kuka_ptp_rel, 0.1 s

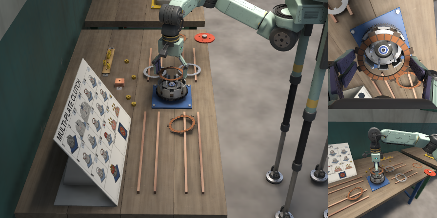R joints 27 110 -81 93 -69 97 2, 699 200 118, 0 0 -100, -93 38 0, 102. Torso joints 583. Base. Camera 689 1672 1052, 2 -80 -60, -100 -2 -1

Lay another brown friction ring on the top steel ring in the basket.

PTP_REL {A1 0.17, A2 -0.24, A3 -0.19, A4 0.28, A5 -0.22, A6 -0.25, A7 0.00}
GRIP(92.8)
SET_base({forward -0.3, left 0.1, turn_left 0.00})
